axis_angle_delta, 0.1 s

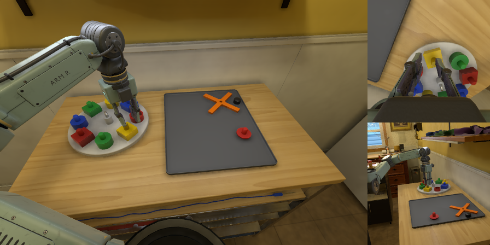R 650 121 968, 0 0 -100, -53 85 0, 32. Base. Head -7 45. Camera 236 -10 1347, 70 -9 -71, -13 -99 0

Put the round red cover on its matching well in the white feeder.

position: -0.5 -5.5 0.0; rotation: -0.20 0.96 0.20 0.1
